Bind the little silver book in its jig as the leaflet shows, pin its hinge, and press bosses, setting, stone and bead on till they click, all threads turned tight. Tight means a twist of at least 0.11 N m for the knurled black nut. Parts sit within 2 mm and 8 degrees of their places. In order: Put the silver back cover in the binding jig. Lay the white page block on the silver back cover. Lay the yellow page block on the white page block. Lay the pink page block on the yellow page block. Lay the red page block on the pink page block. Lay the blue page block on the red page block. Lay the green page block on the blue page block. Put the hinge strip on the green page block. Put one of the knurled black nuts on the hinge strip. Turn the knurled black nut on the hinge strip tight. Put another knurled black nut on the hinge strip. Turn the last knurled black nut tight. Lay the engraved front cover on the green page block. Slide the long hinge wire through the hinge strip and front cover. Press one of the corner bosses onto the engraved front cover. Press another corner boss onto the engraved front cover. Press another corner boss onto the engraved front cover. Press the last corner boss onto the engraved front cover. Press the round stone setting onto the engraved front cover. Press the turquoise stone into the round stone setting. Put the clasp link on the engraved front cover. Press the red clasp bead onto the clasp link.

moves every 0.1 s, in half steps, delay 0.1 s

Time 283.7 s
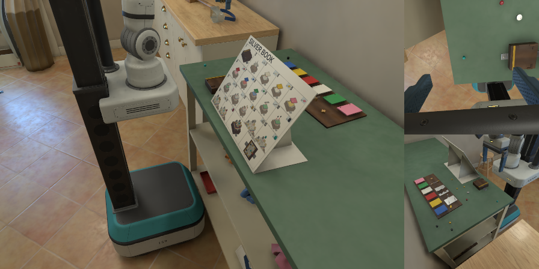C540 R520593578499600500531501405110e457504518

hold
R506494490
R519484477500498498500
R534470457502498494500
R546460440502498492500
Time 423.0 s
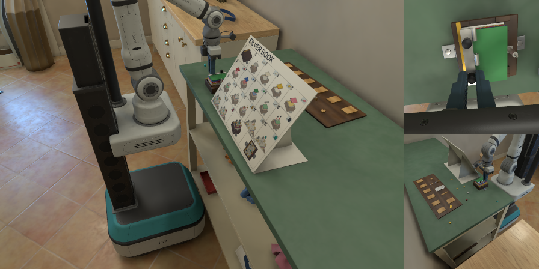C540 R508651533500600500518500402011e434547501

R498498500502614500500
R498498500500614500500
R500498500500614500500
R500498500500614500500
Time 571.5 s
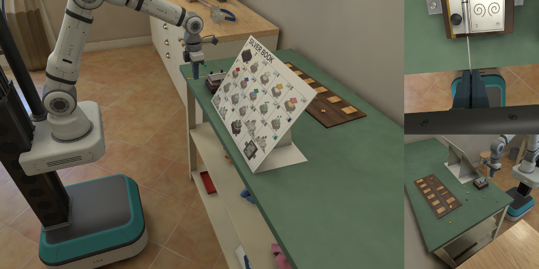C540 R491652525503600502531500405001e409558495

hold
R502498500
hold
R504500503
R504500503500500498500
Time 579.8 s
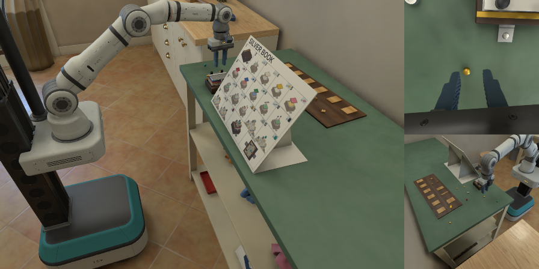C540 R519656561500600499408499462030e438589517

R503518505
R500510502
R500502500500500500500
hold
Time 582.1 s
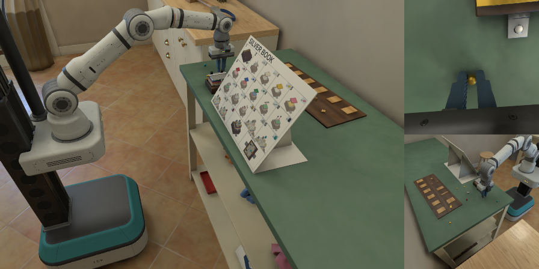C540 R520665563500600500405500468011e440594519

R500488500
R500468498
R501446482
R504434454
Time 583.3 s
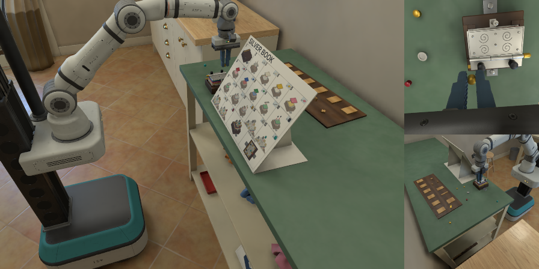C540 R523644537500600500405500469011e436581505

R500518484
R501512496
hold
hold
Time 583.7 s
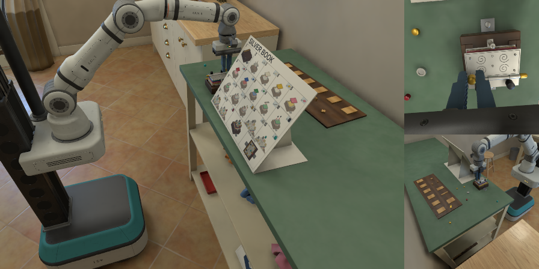C540 R524647532500600500405500469011e436580503

hold
R498508500
R498516500
R500518502
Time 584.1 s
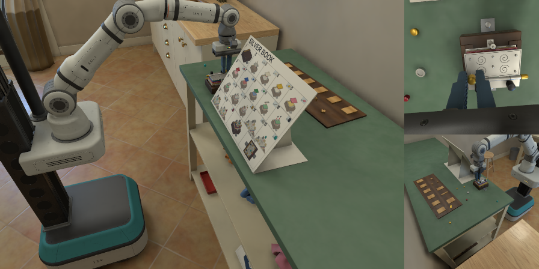C540 R523648532500600500405500469011e436580503

R500512502
R500506500
hold
hold
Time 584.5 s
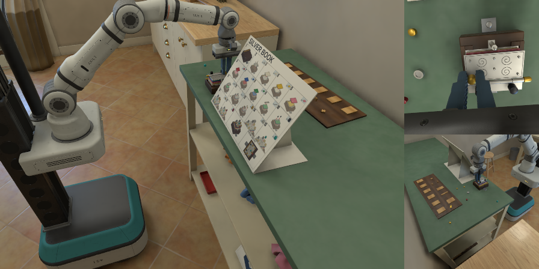C540 R524650532500600500405500469011e436581503

hold
R498500500500498500500
hold
R500500500
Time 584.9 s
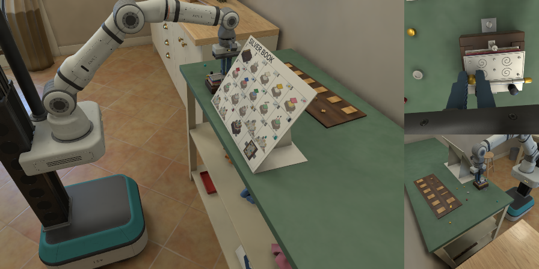C540 R523650532500600500405500468011e436581503

hold
hold
R500504500
R498508500500498500500
R498512500
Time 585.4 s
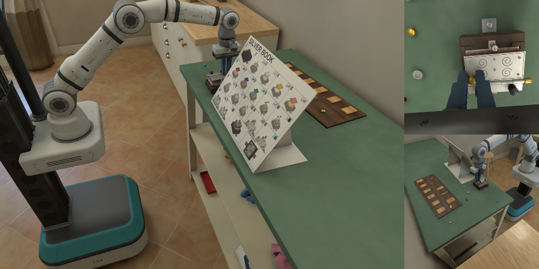C540 R524651532500600500405500468011e437581503

R498514500
hold
hold
R500506500
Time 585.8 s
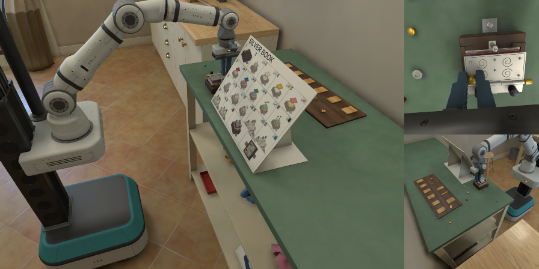C540 R523651532501600500405501467011e436580503

R500500500
R500496500
R500494500
hold
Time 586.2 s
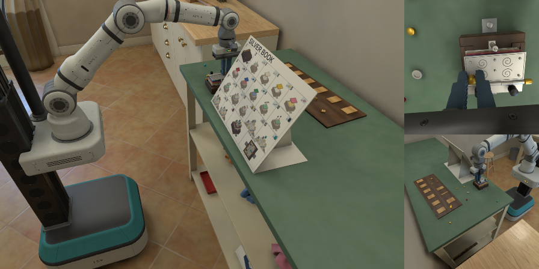C540 R524651532500600500405500467011e437581503

hold
hold
R498498500
R498502500502500500510
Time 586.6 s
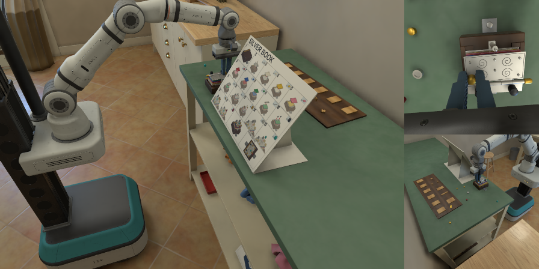C540 R524650532500600500405500467011e436581503

R500502500502500500509
R500500500
hold
R500498500
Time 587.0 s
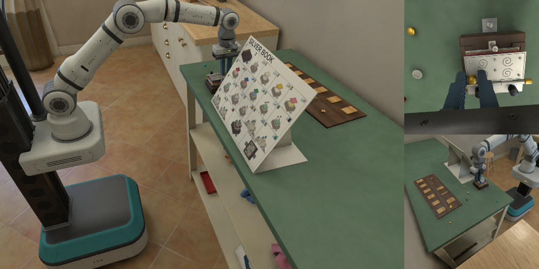C540 R524651532500600501405500467020e436581503

R500484500
R499470506498496500500
R494466525496482499500
R493472551494466499505
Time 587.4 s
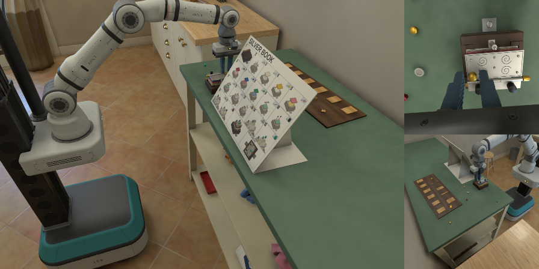C540 R523648532500600500406500466020e436580503

R491480578492448497500
R489484595493436495507
R487488605493430493500
R489490604493432493500
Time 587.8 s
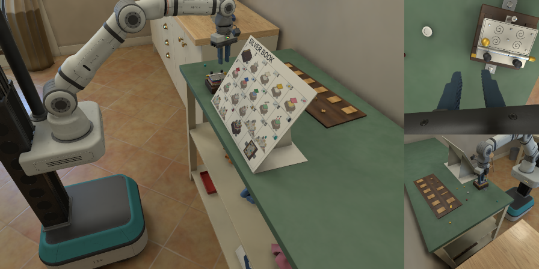C540 R522643547503600496423500436027e436583511

R489494595493438493500
R490496583495444493503
R493496562497458493500
R496496540499474496500
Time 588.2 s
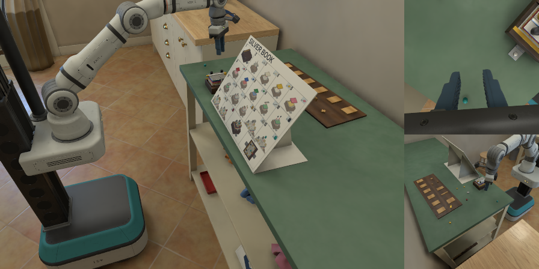C540 R519641567511599495460499408030e434588522

R497500518500488498500
R499500506
hold
hold
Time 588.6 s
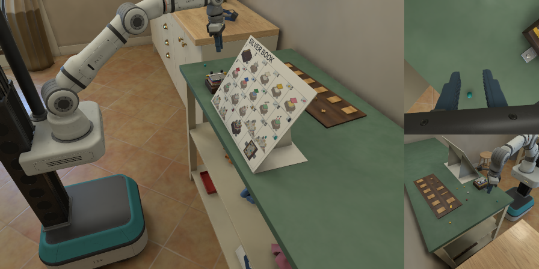C540 R519641573513599496472500404030e434590524

hold
B504500500
B510500500
B516500500
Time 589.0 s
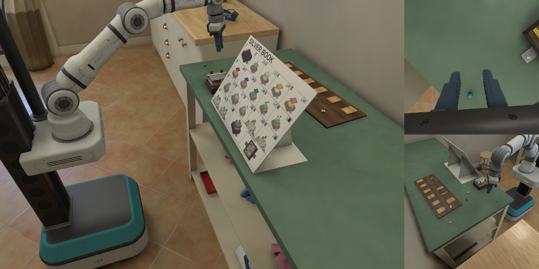C540 R519641573514599496471500404030e434590524

B523500500
B529500500
B535500500
B540500500
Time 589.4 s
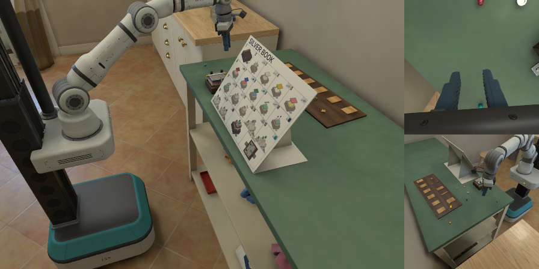C540 R530641576513599496471500404030e443590527

B543500500
B546500500
B549500500
B550500500
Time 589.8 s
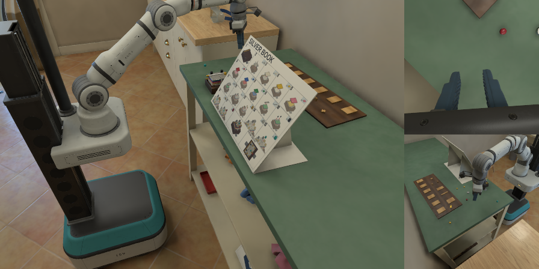C540 R547641582514599496471500404030e460590533

B549500500
B547500500
B545500500
B542500500
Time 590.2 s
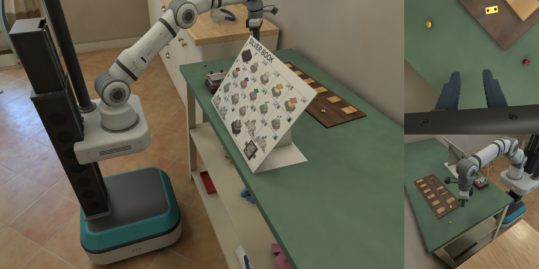C540 R567641589513599496471500404030e480590539

B537500500
B532500500
B526500500
B519500500
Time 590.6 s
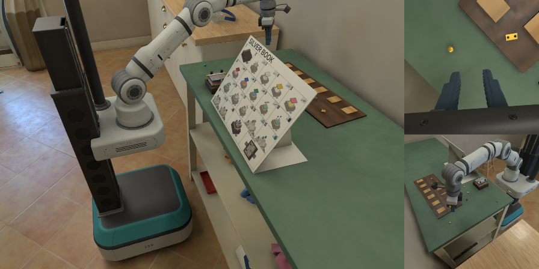C540 R581641593513599496471500404030e495590544

B512500500
hold
hold
hold
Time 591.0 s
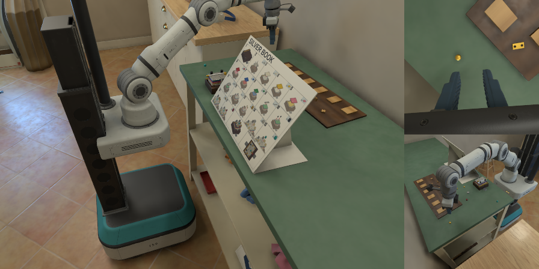C540 R585641595513599496471500404030e500590546

hold
hold
hold
R507514507500498498500
R514530516499494496500
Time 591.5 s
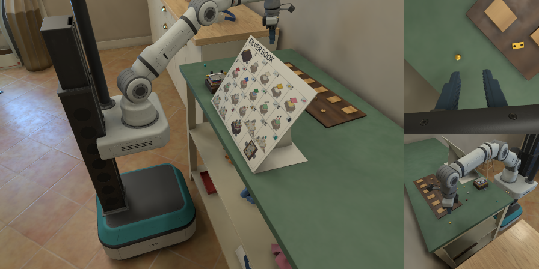C540 R585641595513599496471500404030e500590546

R520548527497490493500
R524558532499490492500
R522556529499492494500
R515544520499494496500
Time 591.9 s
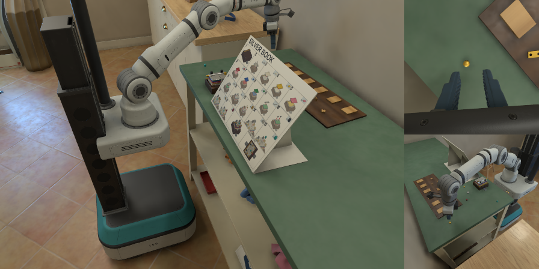C540 R589650599518598496477500403030e502595549

R509528511501496496500
R503516505
hold
R500504500
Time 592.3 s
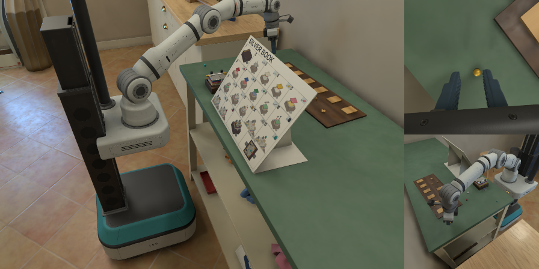C540 R591657602520598496480500402030e503599551

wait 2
R500500500
hold
R500502498500500500497
R501514492
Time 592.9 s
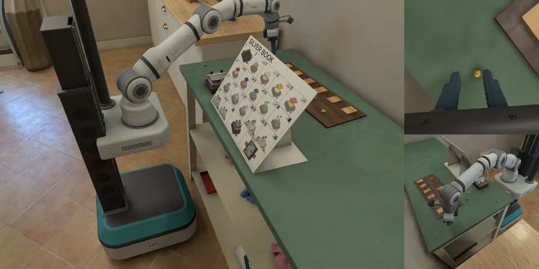C540 R591658602520598496480500402030e503599551

R502526486498498500500
R502534488
R501532494
R498524498
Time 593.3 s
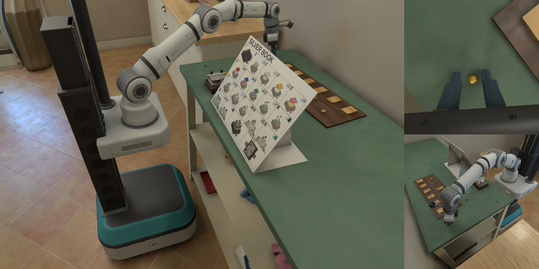C540 R592663600520598495480499402027e504599551

R500512498
hold
hold
R498500500
R498496500500500500473
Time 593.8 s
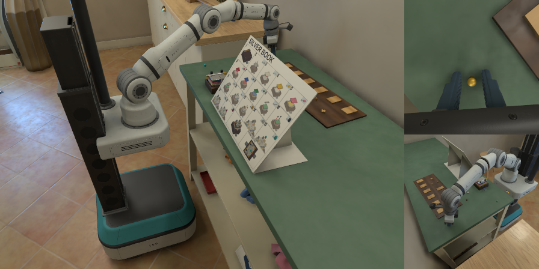C540 R592665600521598496480500402027e504599550

hold
hold
R500498500
hold
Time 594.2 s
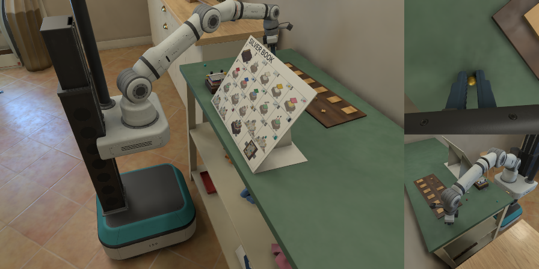C540 R591665600521598496480500402011e503598550

hold
R500496500
R498480498
R495460493500504500500
R479440475500512500500
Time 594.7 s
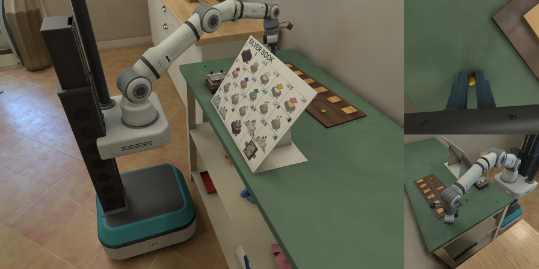C540 R591663600521598496480500402011e503598550

R462432456500520502500
R446428440500526502500
R439434431500528502500
R434442426500532500500
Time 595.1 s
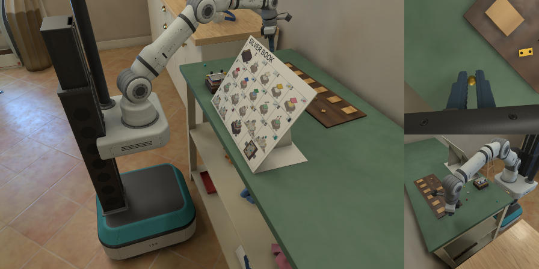C540 R584650592520598493468500405011e496585544

R432448422500534500500
R431458419500534502500
R429472417500534502500
R425488417500534502500
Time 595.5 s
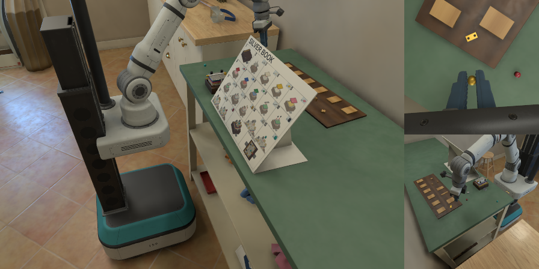C540 R570639576518598489447500415011e483567533

R423502414500532500500
R425512415498532500500
R425516415498532502500
R425510415500532502500
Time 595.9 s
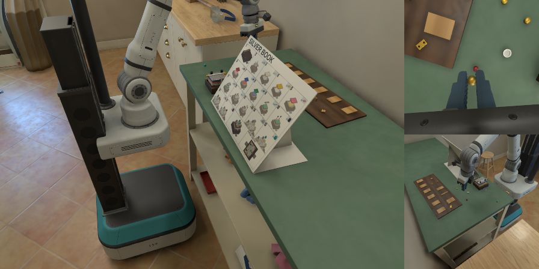C540 R555639558515598485428501431011e469556522

R425504415500532500500
R423496414500534500500
R425496417500532502500
R434500424500530502500
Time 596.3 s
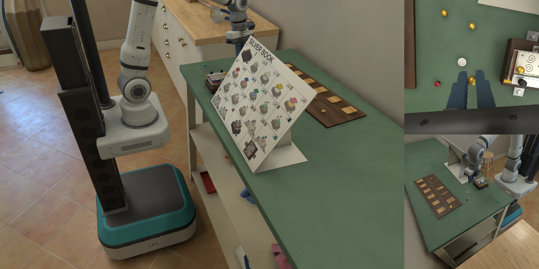C540 R539641540511598482414501450011e455550512

R444508438498524500500
R463514458498516500500
R483516479500508502500
R495512493500504502500
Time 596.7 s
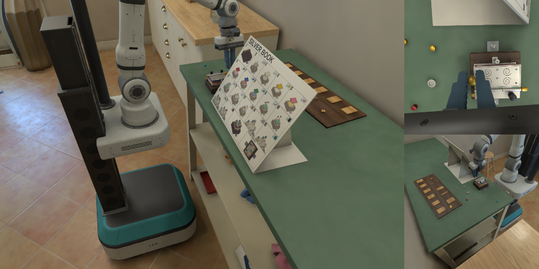C540 R527642526508598481406501465011e444548506

R498508498
hold
hold
hold
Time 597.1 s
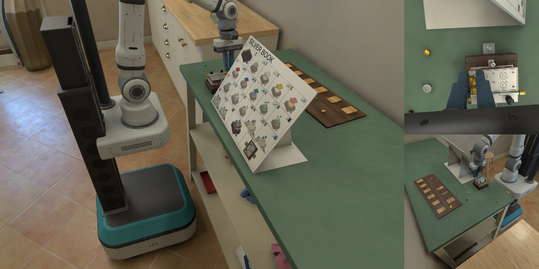C540 R526644525507598480406500467011e445548506

hold
R498516502
R494532501
R494534501
R496524499
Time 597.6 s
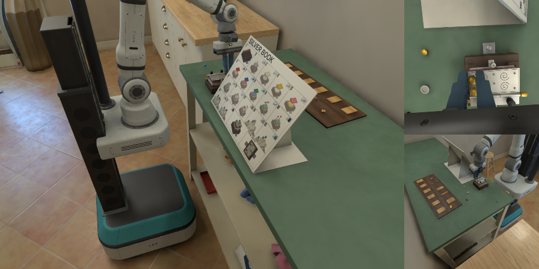C540 R526647526507598480406500467011e446548507

hold
R500504500
hold
hold
